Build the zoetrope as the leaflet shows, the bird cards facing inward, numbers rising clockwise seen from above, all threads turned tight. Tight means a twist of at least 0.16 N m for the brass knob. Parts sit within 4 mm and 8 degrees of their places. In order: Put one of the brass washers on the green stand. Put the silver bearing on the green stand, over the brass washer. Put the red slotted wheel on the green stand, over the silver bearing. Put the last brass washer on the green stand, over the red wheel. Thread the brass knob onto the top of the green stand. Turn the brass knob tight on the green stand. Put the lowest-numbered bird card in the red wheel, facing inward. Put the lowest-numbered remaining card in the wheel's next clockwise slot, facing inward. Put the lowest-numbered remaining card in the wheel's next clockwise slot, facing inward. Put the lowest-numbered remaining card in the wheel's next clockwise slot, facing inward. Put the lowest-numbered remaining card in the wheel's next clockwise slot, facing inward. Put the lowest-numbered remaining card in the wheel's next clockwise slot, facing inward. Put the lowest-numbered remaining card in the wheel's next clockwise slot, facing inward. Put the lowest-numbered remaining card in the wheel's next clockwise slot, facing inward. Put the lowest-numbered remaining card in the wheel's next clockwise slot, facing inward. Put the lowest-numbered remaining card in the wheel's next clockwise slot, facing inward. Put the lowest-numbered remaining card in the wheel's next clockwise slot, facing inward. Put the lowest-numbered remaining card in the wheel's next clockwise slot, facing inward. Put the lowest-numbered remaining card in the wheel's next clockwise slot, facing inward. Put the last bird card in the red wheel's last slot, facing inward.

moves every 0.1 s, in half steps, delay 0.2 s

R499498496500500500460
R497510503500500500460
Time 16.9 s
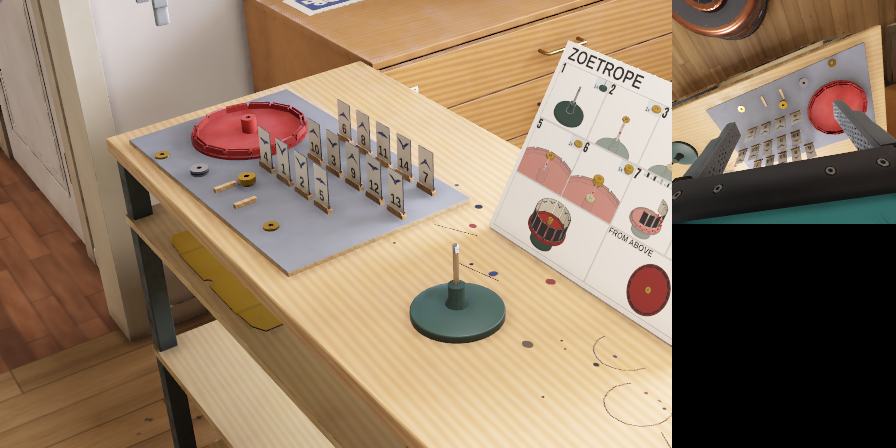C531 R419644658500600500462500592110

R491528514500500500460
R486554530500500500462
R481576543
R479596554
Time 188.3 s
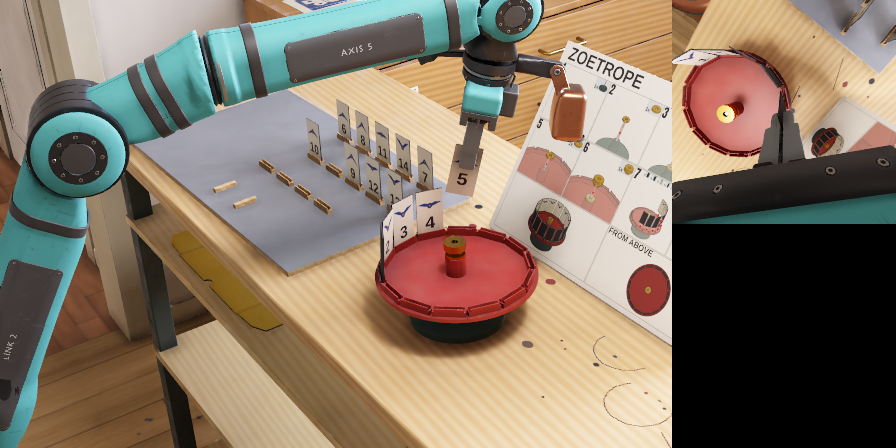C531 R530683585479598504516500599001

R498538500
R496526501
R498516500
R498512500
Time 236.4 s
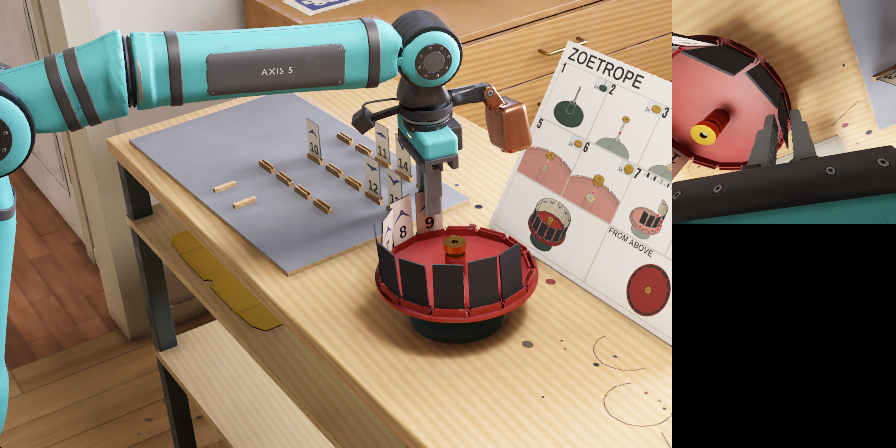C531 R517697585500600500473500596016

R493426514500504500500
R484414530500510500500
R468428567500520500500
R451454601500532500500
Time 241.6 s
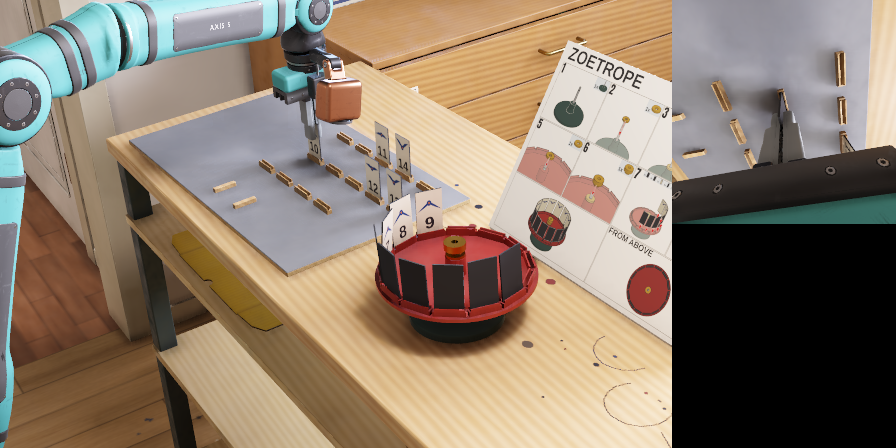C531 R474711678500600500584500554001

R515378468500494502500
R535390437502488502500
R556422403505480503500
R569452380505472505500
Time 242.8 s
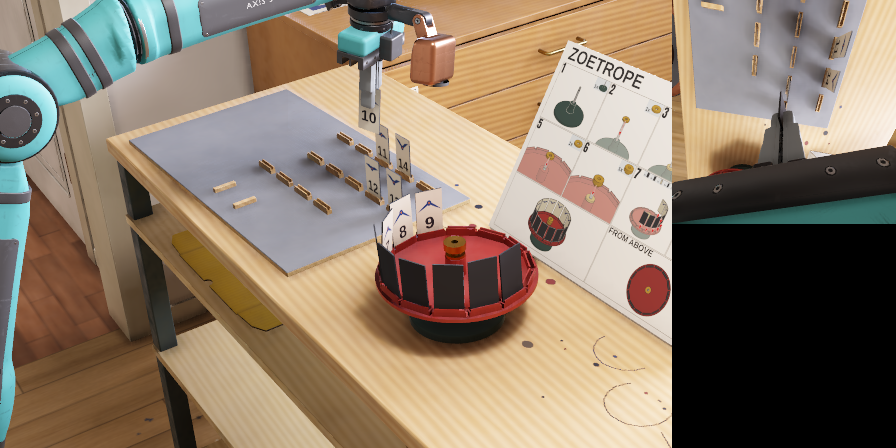C531 R499680637492599506558500581001

R574484364502462508500
R574484364502466508500
R570486373500470508500
R564488385499476506500
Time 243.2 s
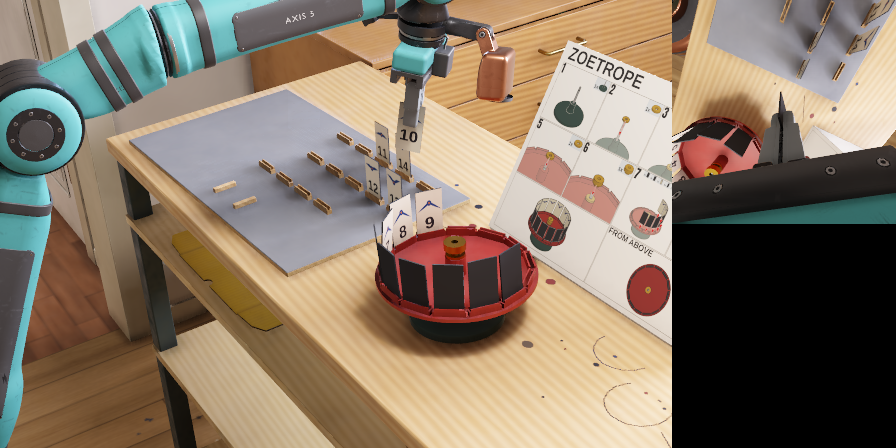C531 R515677610484599506533499595001

R549492409499484504500
R534496435
R518498463
hold
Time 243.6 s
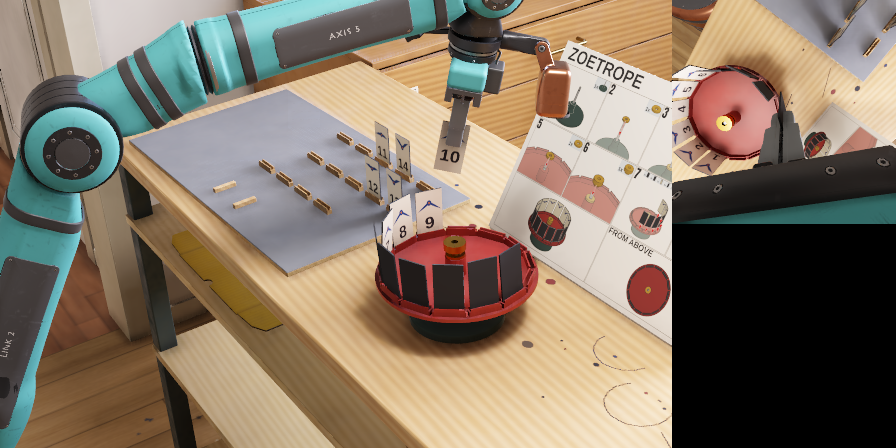C531 R527675589479598504517499599001

hold
hold
hold
hold
R497498503
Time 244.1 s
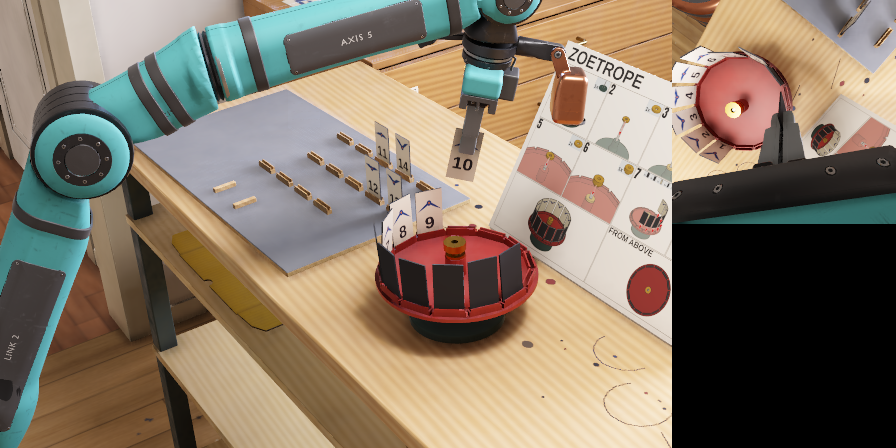C531 R530675584479598504516500599001

R497498505
hold
R497498503
hold
hold
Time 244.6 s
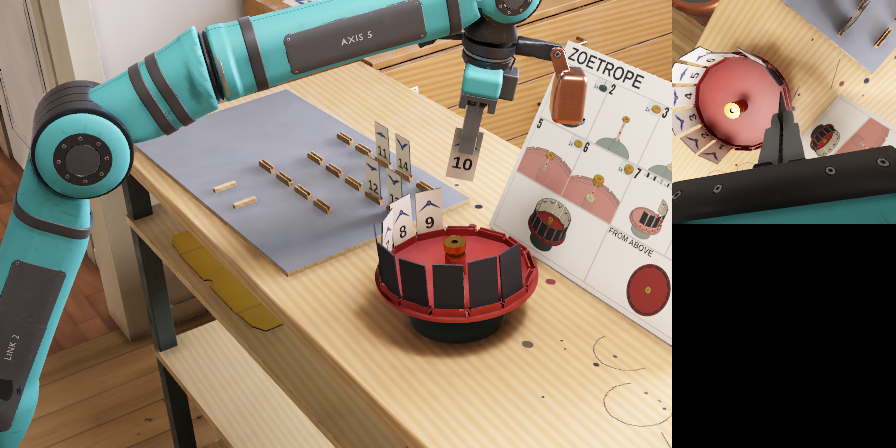C531 R530675585479598504516500599001

R496516501
R498538500500498500500
R498562500
R498574500
R496570501
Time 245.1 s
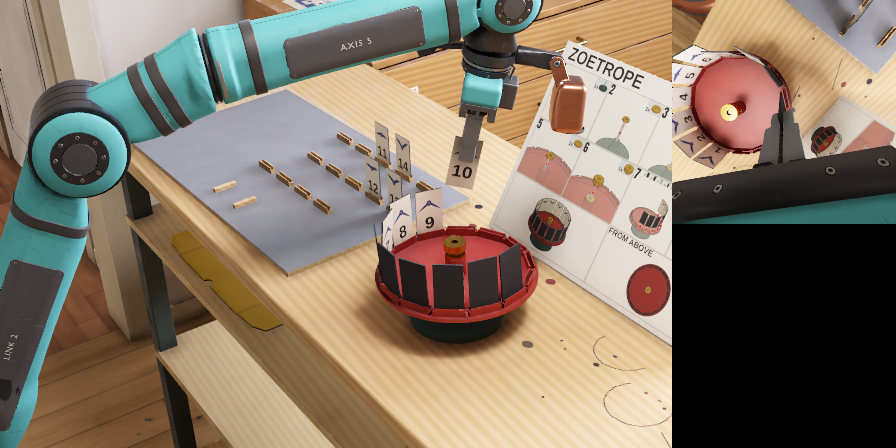C531 R530680585479598503516500599001

R496556501
R498538500
R498526500
R498518500
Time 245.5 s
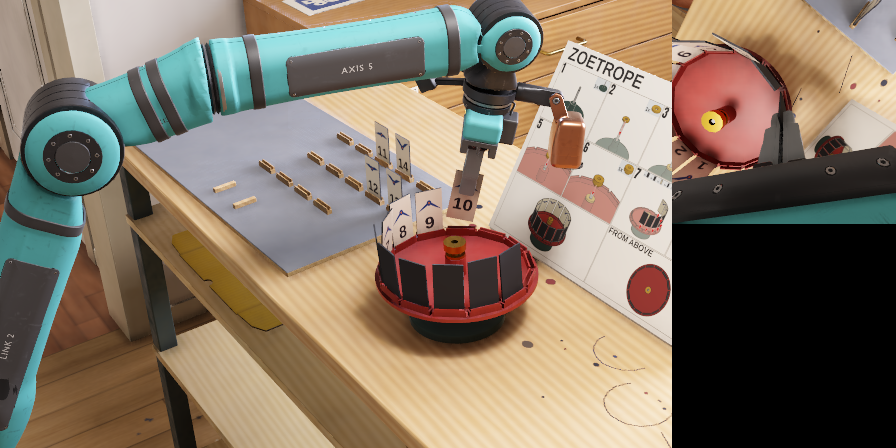C531 R529691585479598503515500599001

R498512500
R500504500500502498500
R500502500499504496500
R498500500497506488500
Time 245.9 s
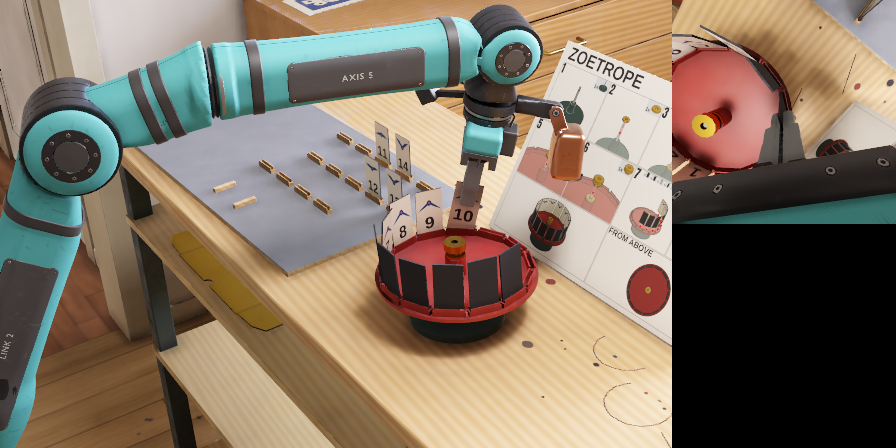C531 R530696585479598503515500599001

R492500502498506480500
R488500503495504470500
R484502504495500468500
R482502504495494477500
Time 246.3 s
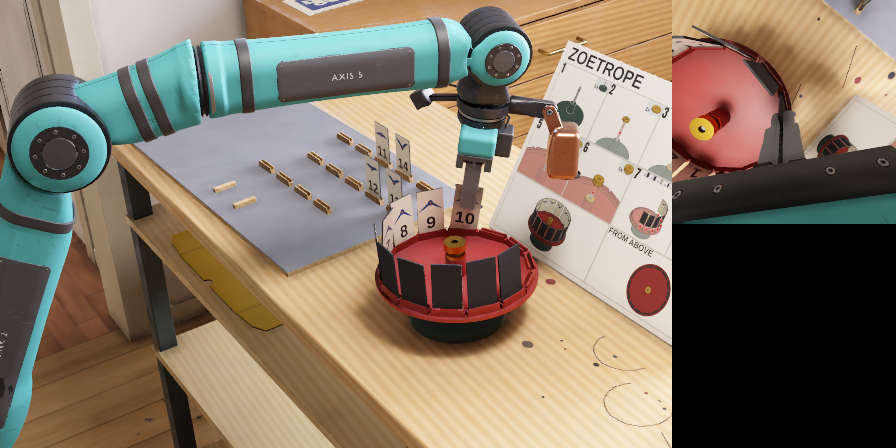C531 R529697585487599503519500598001

R480500504497486488500
R472498502499470496500
R462498503500456498500
R451498501500448500500
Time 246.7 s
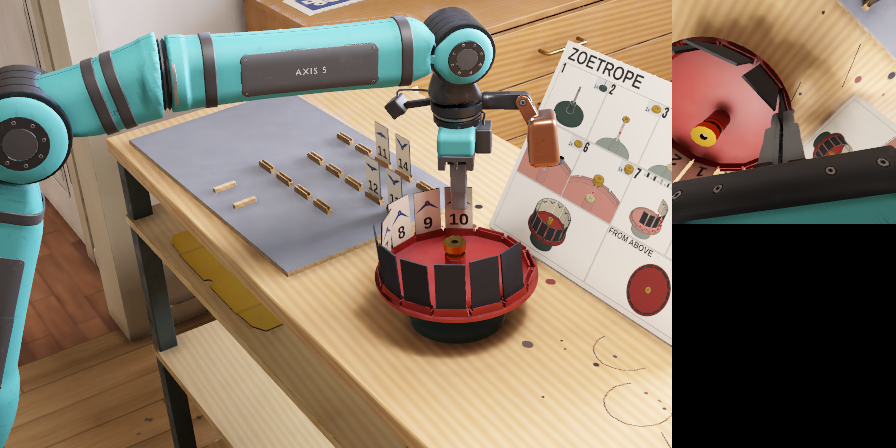C531 R527697585500600500514500599001

R450496497500446500500
R462498496500456500500
R474496496500470500500
R485498499
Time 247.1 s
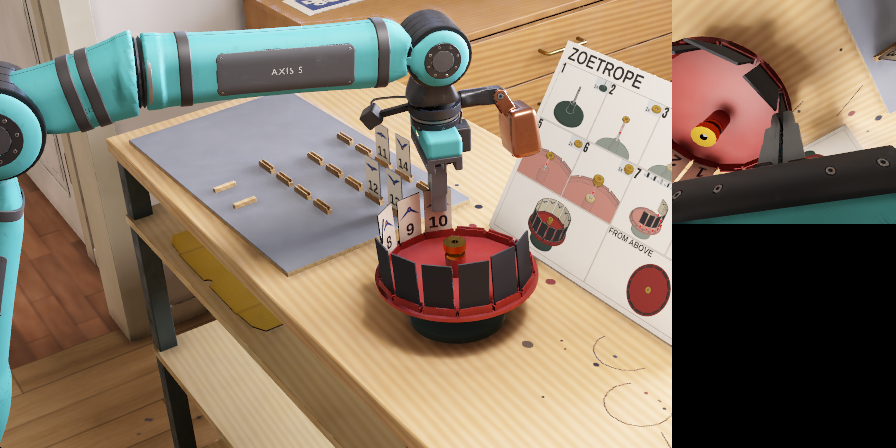C531 R519697585500600500482500598001

R492498500
hold
hold
hold
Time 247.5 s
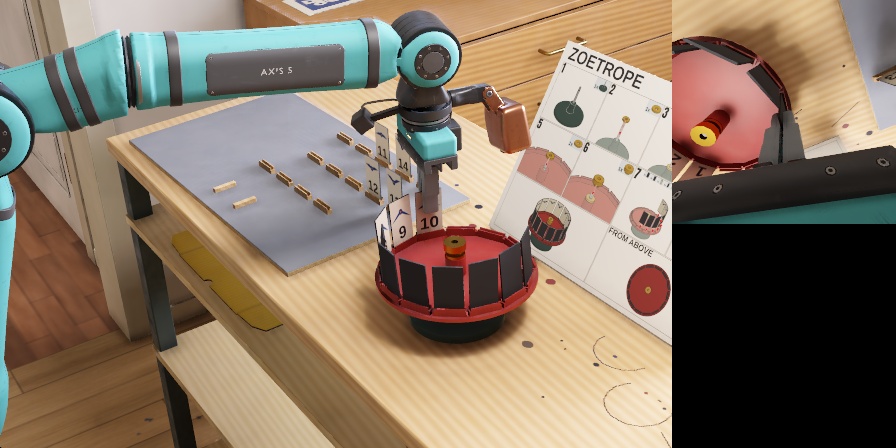C531 R516697585500600500473500596001

R498498500500498500515
hold
hold
hold
R498484498
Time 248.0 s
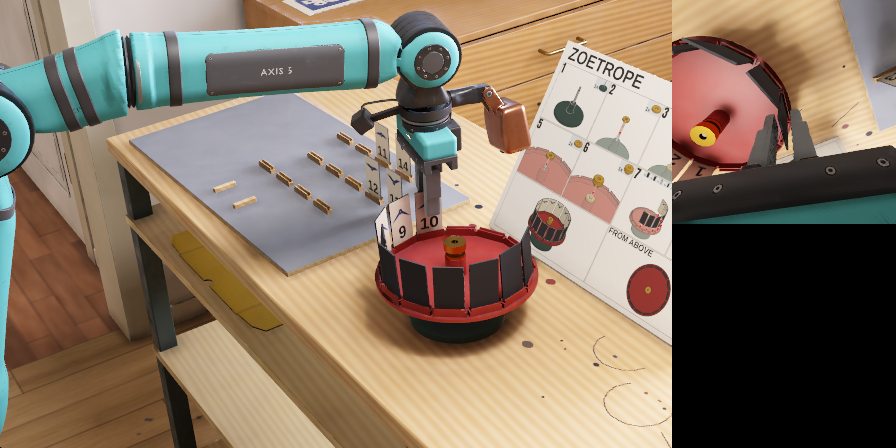C531 R516697585500600500472500596017

R498464498
R497436503500502500500
R496410509500504500500
R494412536500512500500
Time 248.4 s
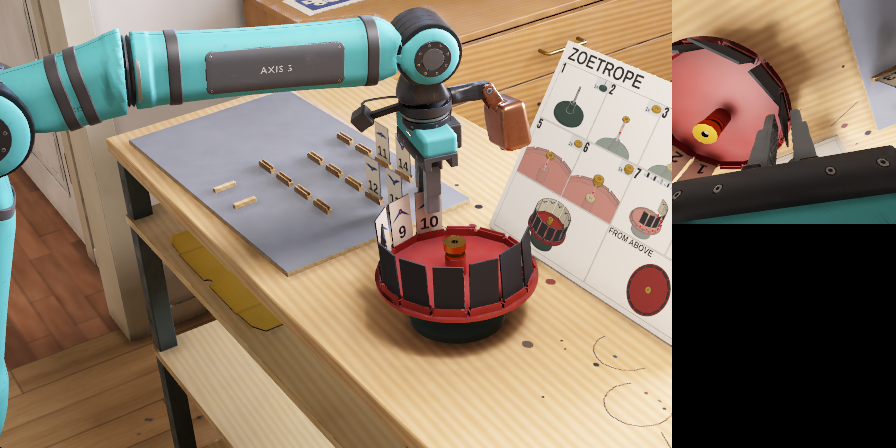C531 R516696585500600500472500596016

R487438577500528500500
R481476615500542500500
R477506634500554500500
R478522638500560500500
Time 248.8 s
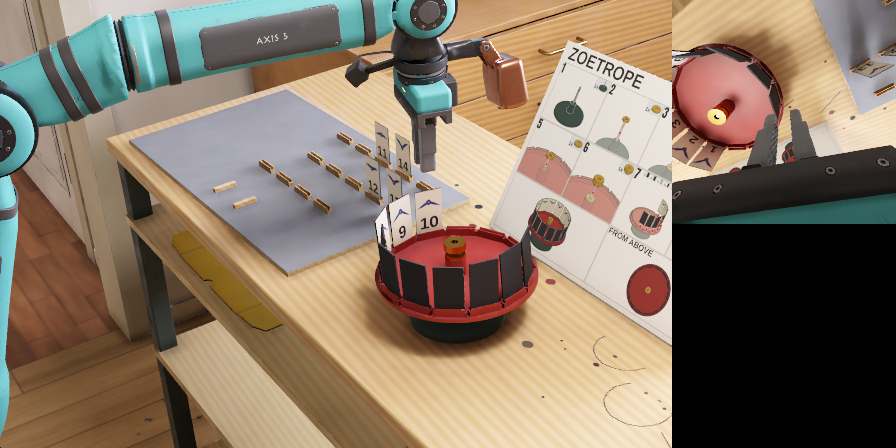C531 R516681590500600500479500598016

R478528638502564500500
R478528638502568500500
R476528639502570500500
R476530639500570500500
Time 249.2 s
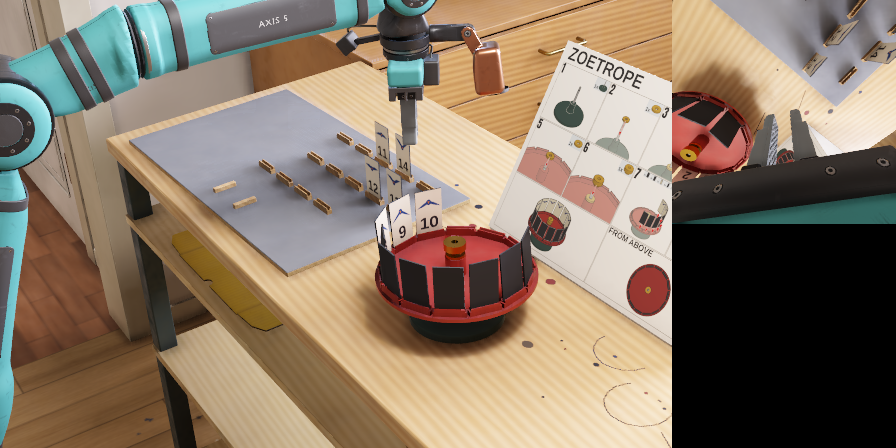C531 R512684615500600500515500599016

R478530638500568500500
R478528636502564500500
R477530634502560500500
R479532626502552500500
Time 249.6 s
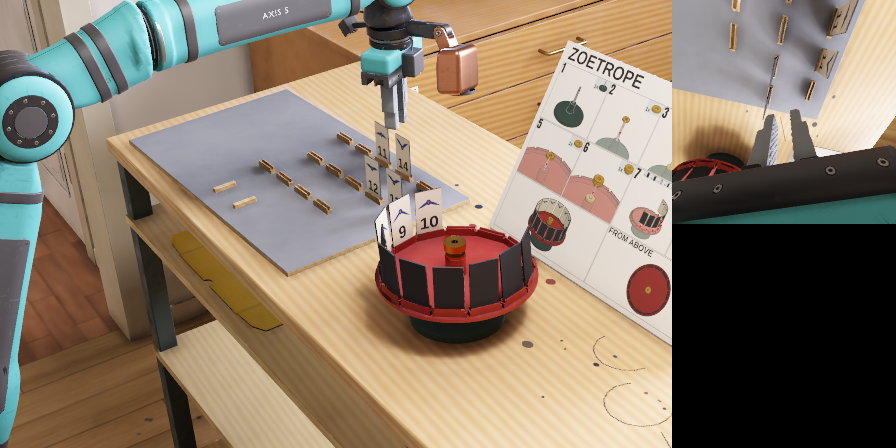C531 R508689640500600499556500583016

R482534613502542500500
R486536585502530500500
R490536554
R493528524500506502500
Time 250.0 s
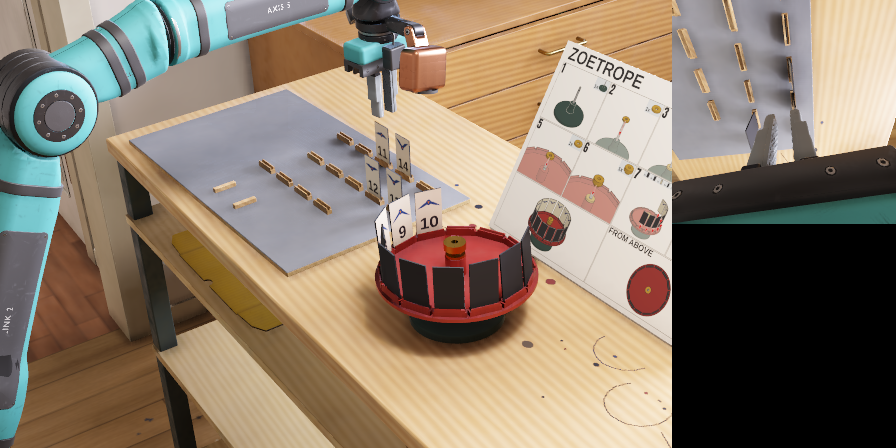C531 R504696663501600500580500560016

R497516507
hold
R500498498502500500500
hold
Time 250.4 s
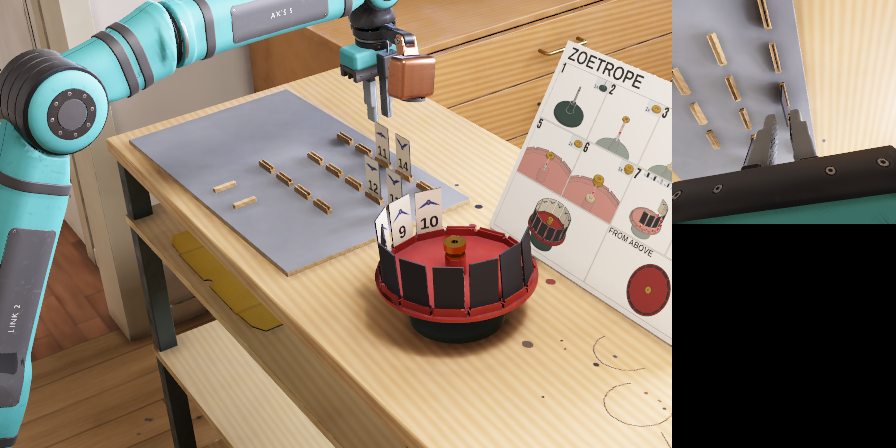C531 R503702670500600500584500554016

hold
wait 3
R499496494
hold
hold
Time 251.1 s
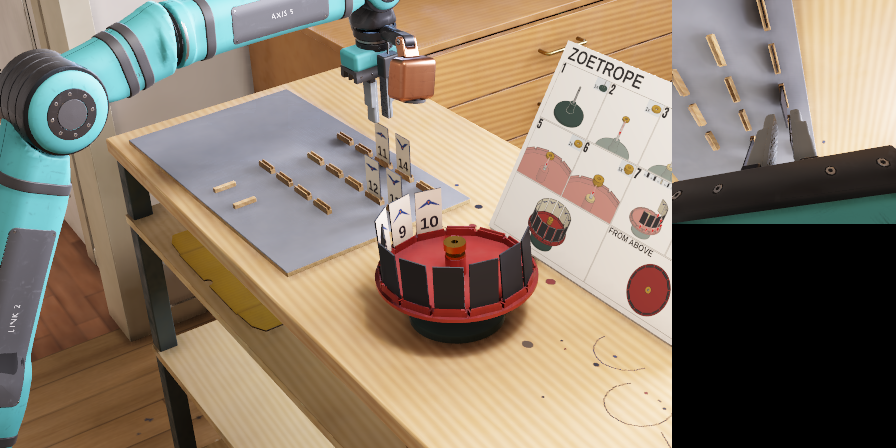C531 R503702670500600500584500554016

hold
R500512498
R500526498
R500538498
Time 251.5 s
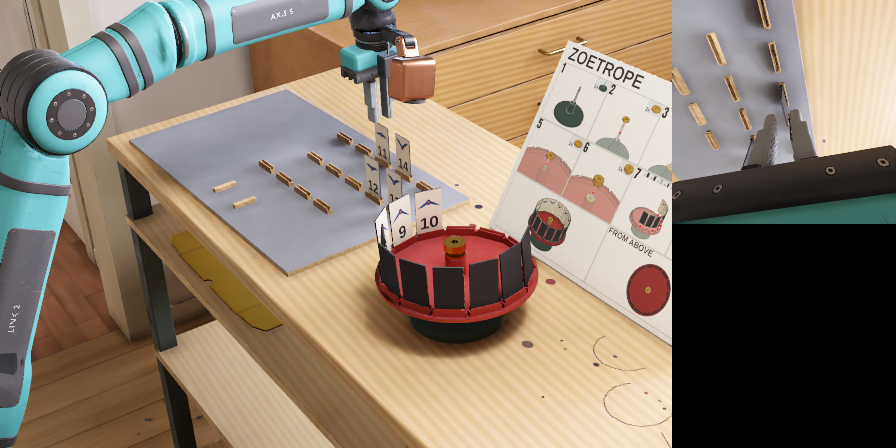C531 R503702670500600500584500554016

R499542496
R499536496
R497530497
hold
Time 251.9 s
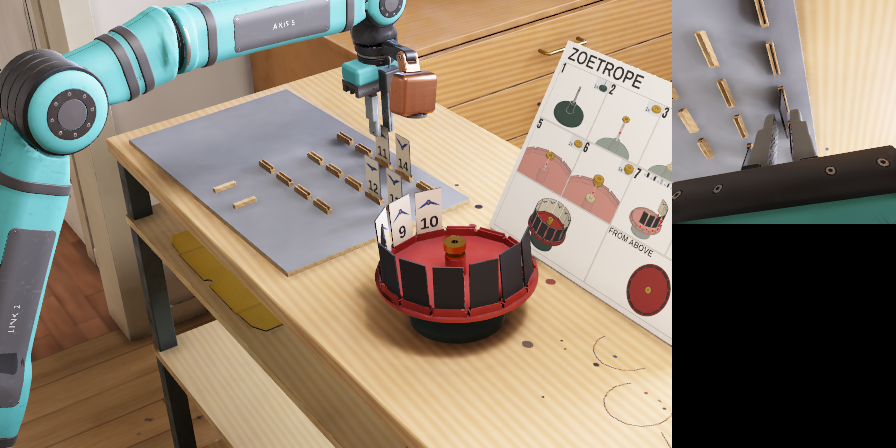C531 R503709670500600500584500554016

hold
R500498498
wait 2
R500498498500500500484
hold
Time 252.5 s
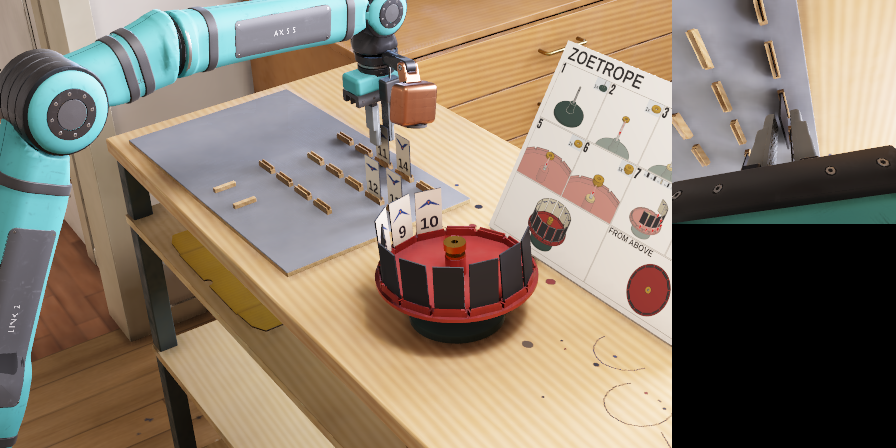C531 R503712670500600500584500554016

hold
hold
R497484497
R497462497
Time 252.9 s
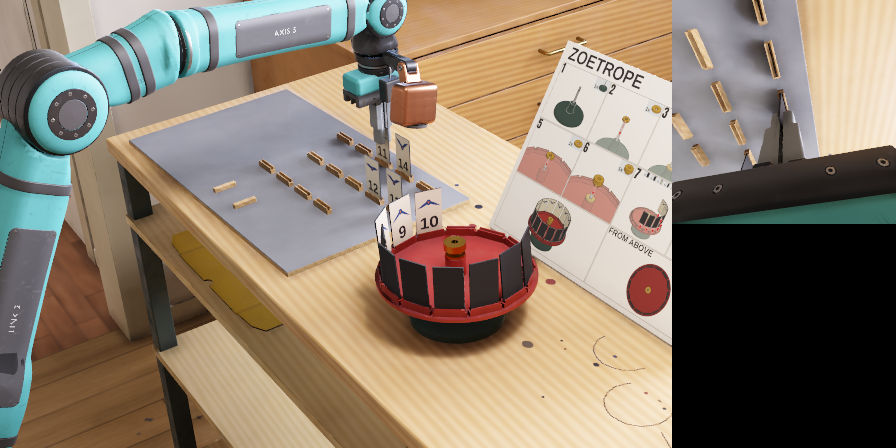C531 R503712670500600500584500554002

R497428497
R500398498
R505382485500496500500
R512382460502490502500
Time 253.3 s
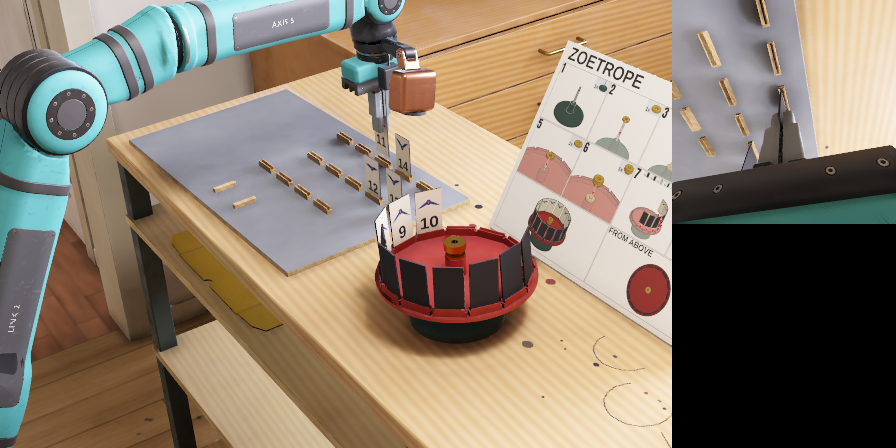C531 R503704670500600500584500554001

R522400423505482503500
R532430388505472505500
R539460366508464506500
R542476359508458506500
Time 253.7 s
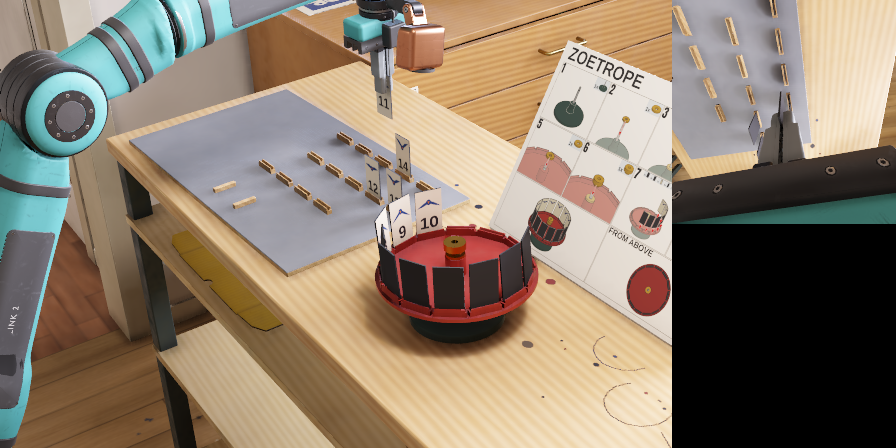C531 R506685662499600502580500560001

R541480357508456508500
R539480356506452509500
R541482355506452509500
R541480355506452509500
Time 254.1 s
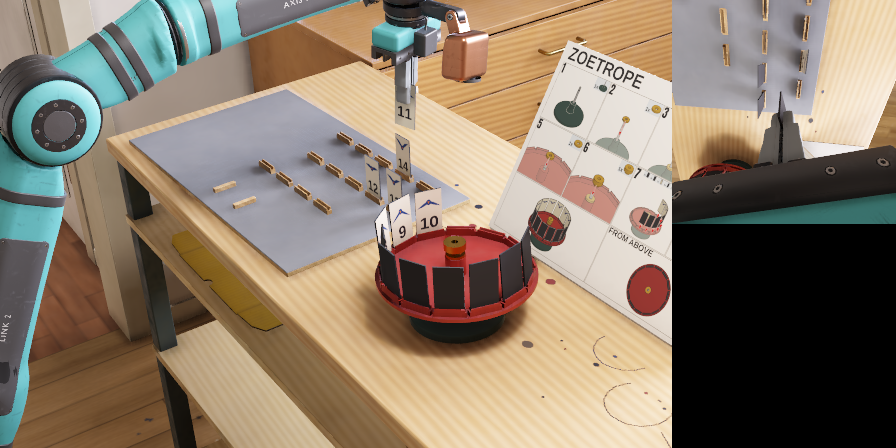C531 R513680637493600506562500579001

R541480355504454509500
R541480355502456510500
R538482362502460510500
R534482371502466508500
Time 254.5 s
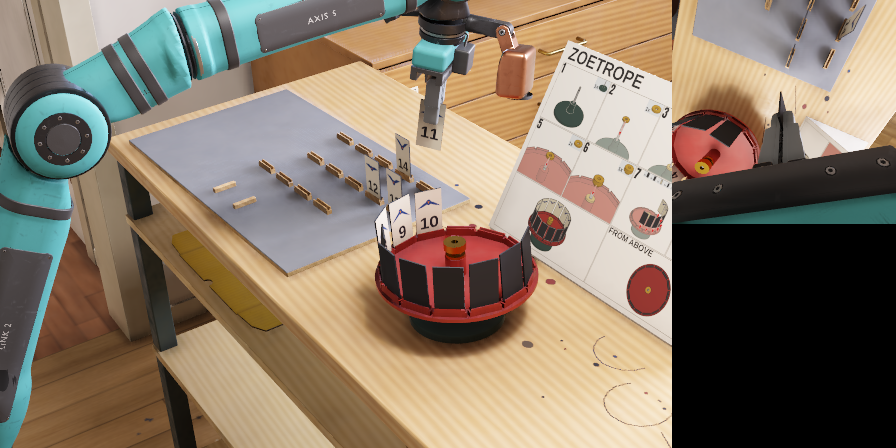C531 R520678614486599507539499592001

R529488393499476506500
R522494417498486502500
R513496448
hold
